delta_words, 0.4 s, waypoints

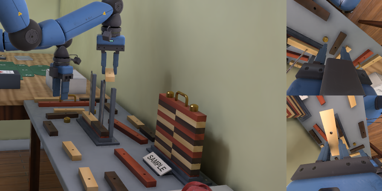R -96 269 1483, 2 100 4, -99 3 -11, 29. L -295 418 1665, 0 100 0, -69 0 72, 46. Base. Camera 520, 2 23 97, 100 -9 0

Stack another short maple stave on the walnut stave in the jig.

R left 12 down 3 away 36 ccw 16 tipright 1 close 29 L left 15 down 27 away 19 cw 12 B500500500
